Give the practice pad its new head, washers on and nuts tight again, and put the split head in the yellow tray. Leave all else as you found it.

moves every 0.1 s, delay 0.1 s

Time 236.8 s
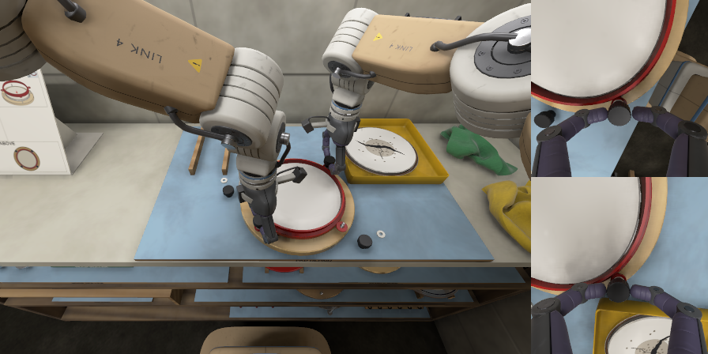C549 R544606355500600500482500598029t500475630i500521631e561525303 L499606311500600500544500410029t500524629i500478631e454506294 E500549

R500499497500450501500t500501500e501499500 L499499499501461501500i500498500
R500498497500450501500e499502500 L499498499500461501500
R500499497501450500500i500501500e499503500 L500498499500461500500i500499500
R499499498501449500500 L499499499500461500500
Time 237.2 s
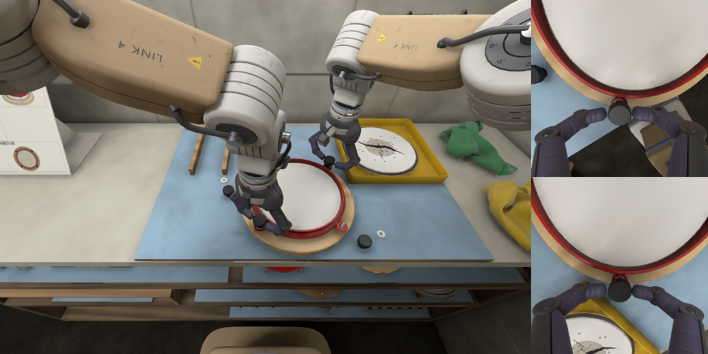C549 R544606355500600500420500560030t500476630i500523631e562522302 L499605311500600500586500450030t500523629i500477631e453509296 E500549

R499499498500449500500e495503500 L499499498500460500500
R500498497500449500500e495505500 L500499498501461500500
R500499497500452500500 L499499499500463500500
R500499497500470500500e497502500 L499499499500477500500
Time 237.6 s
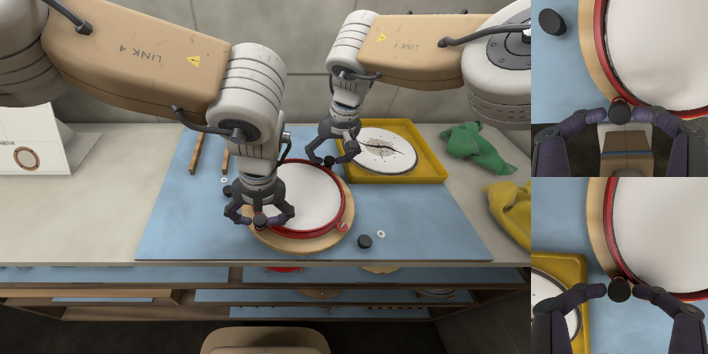C549 R544606355499600500401499489030t500476630i500523631e562522302 L499606311500600500600500505030t500523629i500477631e451513298 E500549

hold
hold
L500498499500500500500
hold
Rt500505500i500495500 Lt500495501i500505500
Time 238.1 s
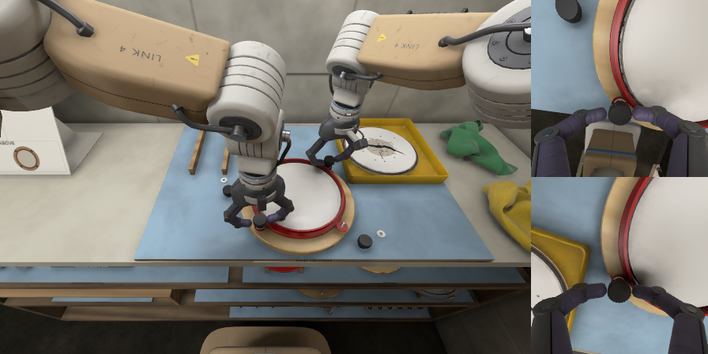C549 R543606355500600499404499472030t500476630i500523631e562522302 L499605311500600500598500520030t500523629i500477631e451514298 E500549

R501497497 L499499499500501500500
Rt500504500i500495500 L499498499i500505499
R500497497501501500500t500503498i500493497 L499498499500501500500t500501499i500501499
R500497497501502499500t500513492i500477485 L499498499500502500500t500491494i500516491
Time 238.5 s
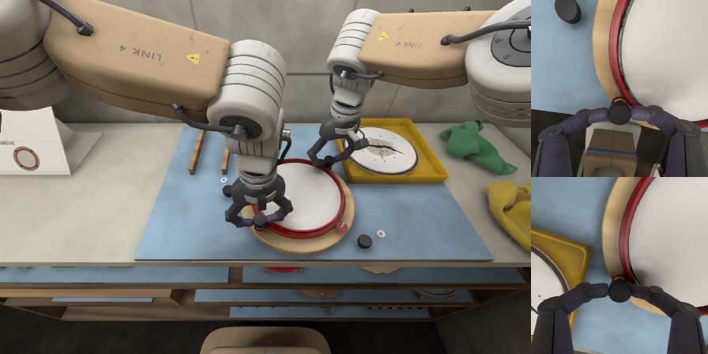C549 R544605355500600500404500472024t500480630i500520631e563521302 L499605311500600500598500519024t500520631i500480631e451513298 E500549

R500498498500502499500t500522485i500466473 Lt500481487i500529479
R500498498500502500500t500524482i500465469 L500498499501501500500t500475482i500536469
Rt500525482i500464469 L500498499501501500500i500535471
R500496498500502500500i500464470 L500497499500503500500t500475483i500536471
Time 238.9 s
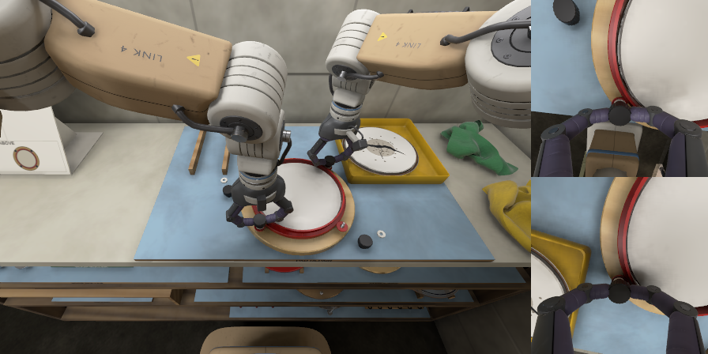C549 R544605354500600500403500474019t500482629i500518630e563521302 L499605311500600500599500517019t500519629i500483629e451513298 E500549

R500496498500508500500 L499497499500508500500
R500497498500515500500i500463469 L499497499500513500500i500536470
R500497498500518500500 L499498499500516500500
R500497498500519500500 L499498499500517500500
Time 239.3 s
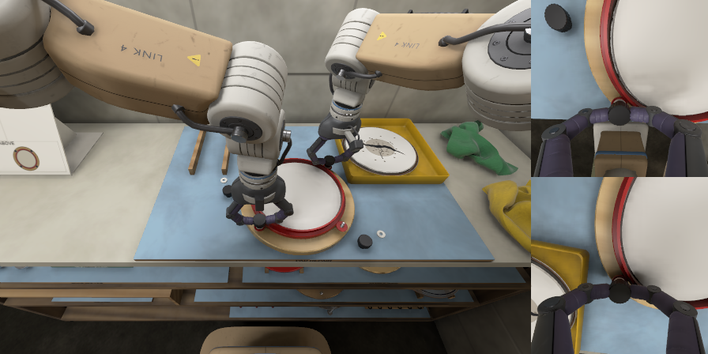C549 R544605354500600500401500489019t500482629i500518630e562522302 L499605311499600500600501504019t500518629i500482630e451513298 E500549

R500497498500519500500 L499498499500517500500
R500497498500519500500 L499498499500517500500
R500497498500519500500 L499498499500517500500
R501497498501519500500 L499498499500517500500
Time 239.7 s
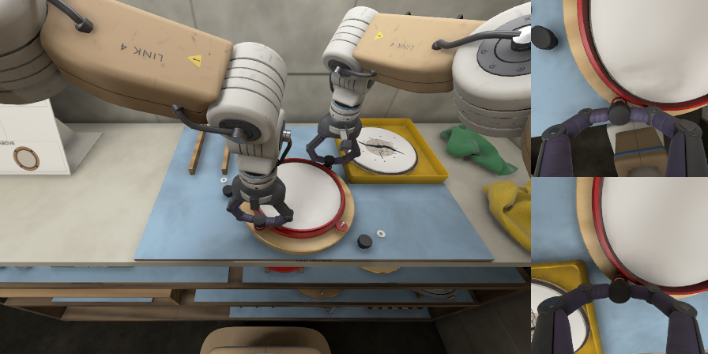C549 R543605355500600499401500515019t500482629i500518630e561524302 L499605311499600500598500479019t500518629i500482630e452512297 E500549

R501497498501519500500 L499498499500517500500
R501497497500518500500e496503499 L500498499500516500500
R501497497500519500500 L500497498500517499500
R501497497500519500500e497501499 L500497498500517499500
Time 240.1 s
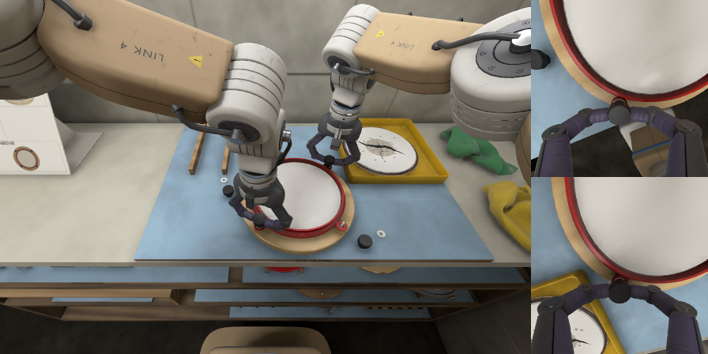C549 R544605355500600500409500541019t500482629i500518630e561525303 L499605311499600500590500457019t500518629i500482630e452510296 E500549

R501497497500519500500 L500498498500517500500
R501497497500518500500e497500499 L500498498501516500500
R501497497500516500500 L500497498501514500500
R501497497500512500500 L499497498500511500500
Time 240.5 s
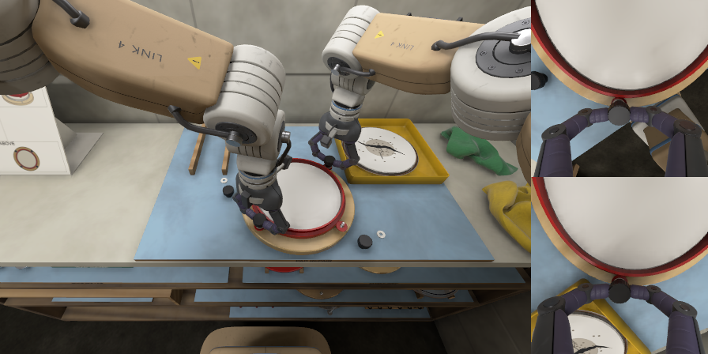C549 R544606355500600500422500563019t500482629i500518630e561525303 L499606311500600500578500437019t500518629i500482630e453509296 E500549

R500497498500507500500 L499498498500507500500
R500497498501504500500 L500498498500504500500
R500497497501503500500 L500498498500503500500
hold
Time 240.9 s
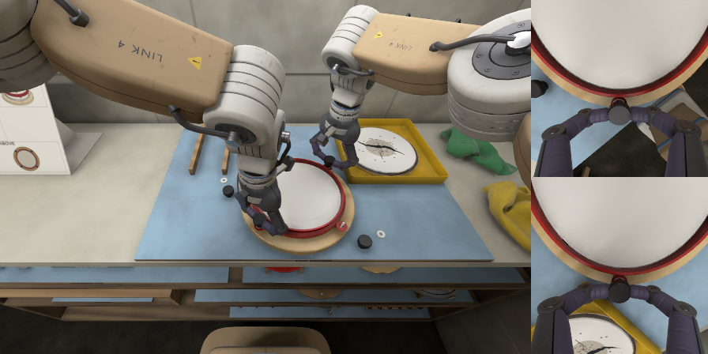C549 R544606355500600500428500569019t500482629i500518630e560526303 L499606311500600500572500431019t500518629i500482630e453508295 E500549

R500497497500502500500 L500497498500502500500
R500497497500502500500e497500499
L500498498501502500500
hold
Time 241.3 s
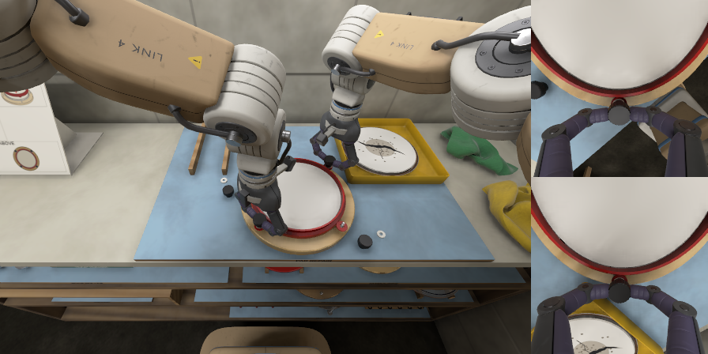C549 R544605355500600500429500570019t500482629i500518630e561525302 L499605311500600500571500430019t500518629i500482630e453508295 E500549

hold
R500497497500506500500
R500497497500511500500
R500497497500513500500e498499500
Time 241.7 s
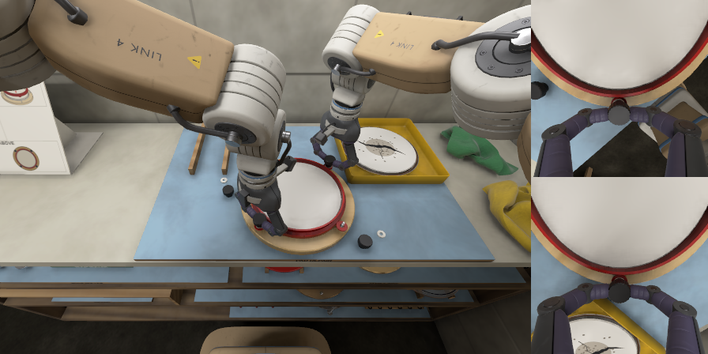C549 R544605355500600499433500574019t500482629i500518630e561525302 L499605311500600500571500430019t500518629i500482630e453508295 E500549

R500497497501513500500
R500497497500512500500
R500497497500510500500
R500497497500508500500
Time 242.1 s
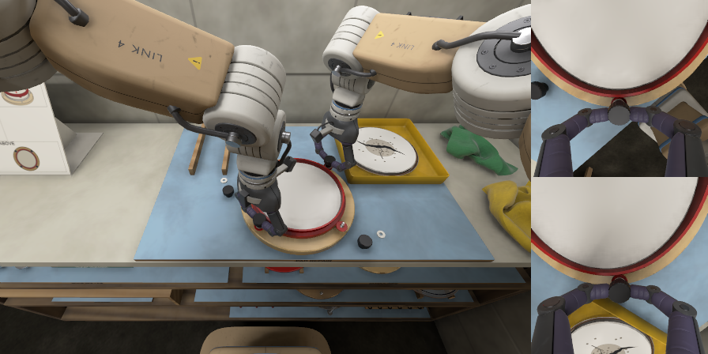C549 R544605355500600499445500584019t500482629i500517630e561525302 L499606311500600500571500430019t500518629i500482630e453508295 E500549

R500497497500506500500
R500497497500504500500
hold
hold
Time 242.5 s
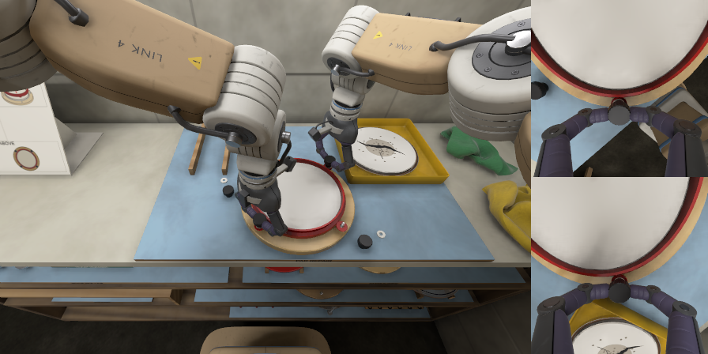C549 R544605355500600499450500587019t500482629i500517630e560525302 L499605311500600500571500430019t500518629i500482630e453508295 E500549

R500497497501505500500 L500498498500504500500
R500497497501508500500 L500498498500508500500
R500497497500510500500 L500497498500510500500
R500497497500510500500e496501499 L500497498500510500500
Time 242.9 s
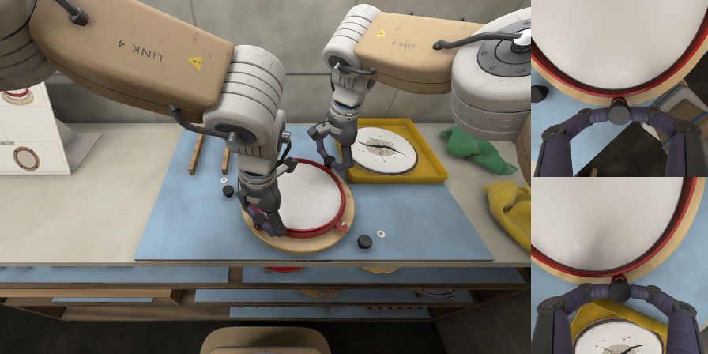C549 R544605355500600500456500590019t500482629i500517630e561525303 L499605311500600500566500425019t500518629i500482630e453508295 E500549

R500497497500509500500 L500498498500509500500
R500497497500507500500 L500498498500506500500
L500497498500504500500
hold
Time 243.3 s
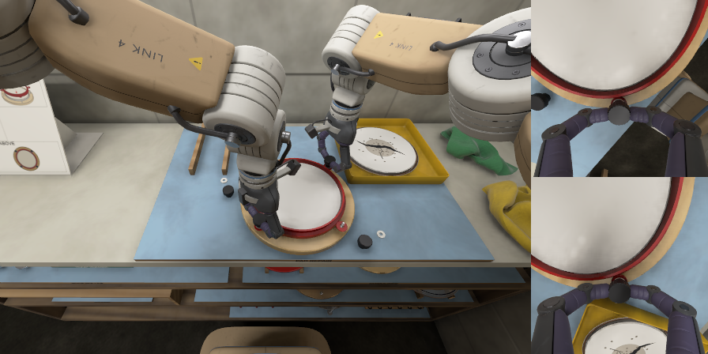C549 R544606355500600499465500594019t500482629i500517630e560526302 L499606311500600500560500420019t500518629i500482630e453507295 E500549

hold
R500497497501500500500t500520487i500470478 L500498498501500499500t500481488i500531479
R500497497501499500500t500507496i500487494 L500498498501499499500t500493497i500513495
R500497497500498500500t500499500i500500501 L500498498500498500500t500501500i500500501
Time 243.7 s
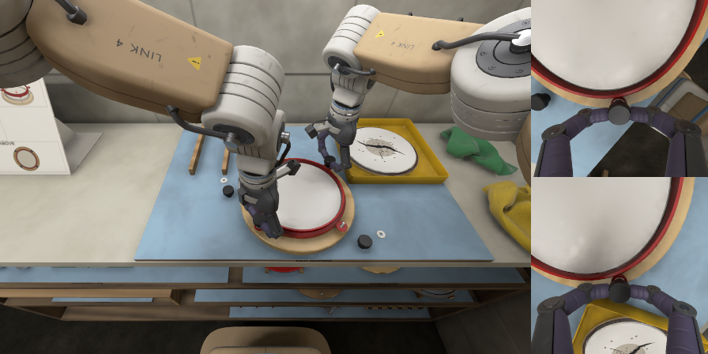C549 R544606355500600500465500594019t500482629i500517630e561525303 L499606311500600500560500420019t500518629i500482630e453507295 E500549

R501497497500497500500t500497500i500502500 L500498498500497500500t500503500i500498500
R501498496500497500500t500496499i500504499 L500499498500497500500t500505499i500497499
R501498496500497500500t500496499i500505499 L500498499500497500500t500505500i500497499
R500495497t500498500 L500492499500499500500t500503500i500497499
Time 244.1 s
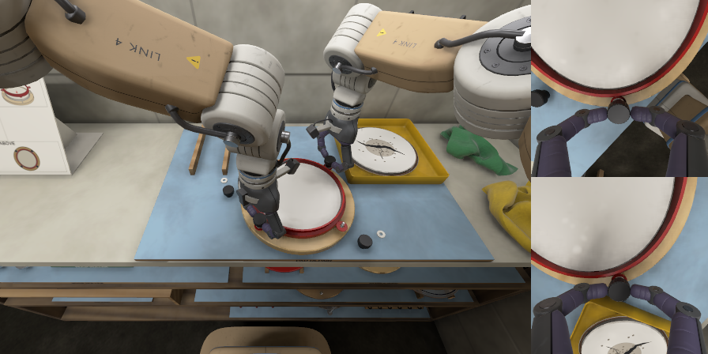C549 R544605355500600500460500592027t500477630i500521631e561525303 L499605311500600500563500422028t500522629i500478631e453507295 E500549

R500489497500498500500i500502500 L498486500i500498500
R499482495500489499500 L492481503500494500500i500499500
R498479491500478500500 L485478507500487500500
R495485481500466500500 L472485515500482500500i500501500
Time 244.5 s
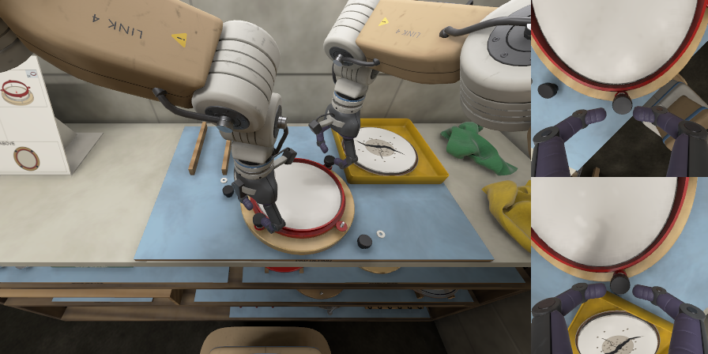C549 R543600354500600500449500586031t500476630i500524631e561522302 L497599313500600500568500427032t500525629i500476630e451505294 E500549

R492492472500458500500 L461495522500480500500
R490496467500455500500e521478494 L456499525500480500500
R489498465499453500500 L453499526500480501500t500499501
R490499464499453500500 L452499526500479501500
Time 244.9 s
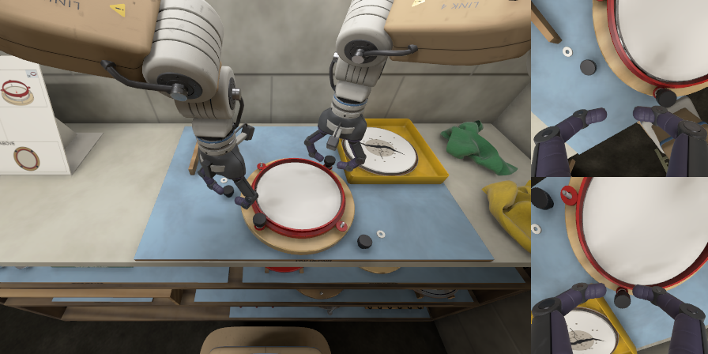C549 R540597343500600501408500540031t500476630i500524631e571512300 L481597322500600500586500450031t500524629i500477630e439503296 E500549

R490499465500453500500 L453499526500479500500
R490498466500454500500 L454498526501480500500
R489498465499454500500e500487493 L454498526501479501500
R489499466499455500500e497487493 L457499524500481501500
